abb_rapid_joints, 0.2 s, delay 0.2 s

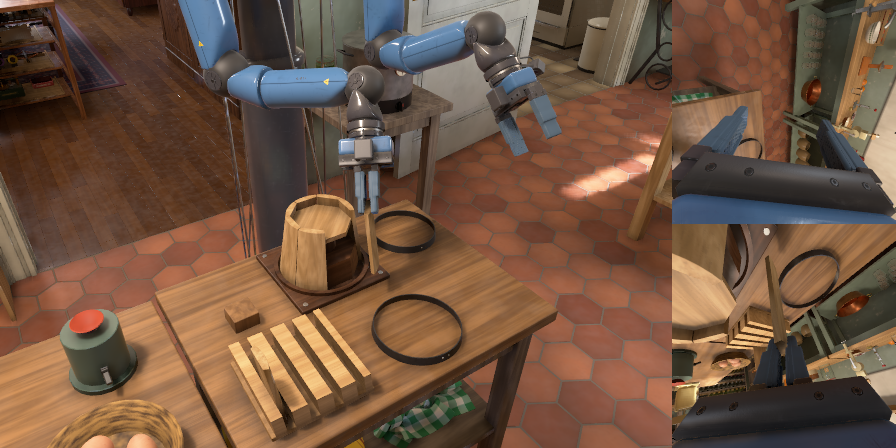R joints -39 6 95 -35 -80 72, 524 -18 197, 61 -24 -76, 50 85 14, 12. L joints 10 -2 118 0 -71 -100, 558 303 281, 70 12 -71, 72 -5 70, 94. Torso joints 831. Base. Camera 1266 -387 743, -76 31 -58, 39 92 -1
T_ROB_R: MoveAbsJ [-39.0,6.5,95.1,-35.2,-80.4,71.8], vmax, fine, tool0;
T_ROB_R: g_MoveTo 11.6;
T_ROB_L: MoveAbsJ [10.5,-1.6,118.0,0.3,-71.5,-100.3], vmax, fine, tool0;
T_ROB_L: g_MoveTo 94.0;
Set_torso [830.9];
Set_base [0.0,0.0,0.0];

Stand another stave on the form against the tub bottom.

T_ROB_R: MoveAbsJ [-44.8,2.8,94.7,-38.4,-83.5,82.6], vmax, fine, tool0;
T_ROB_R: g_MoveTo 0.0;
T_ROB_L: MoveAbsJ [10.5,-1.5,117.9,0.3,-71.4,-100.3], vmax, fine, tool0;
Set_base [-0.1,-0.1,0.0];
